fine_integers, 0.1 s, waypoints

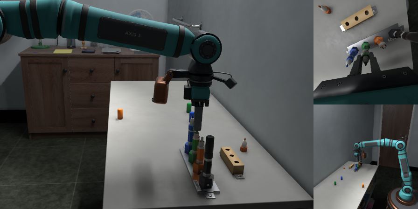R 766 -118 131, 0 0 -100, -38 -92 0, 22. Camera 379 -904 478, 30 90 -32, 95 -30 3
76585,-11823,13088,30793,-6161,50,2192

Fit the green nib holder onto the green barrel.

76608,-11810,11946,30824,-6182,-73,1582
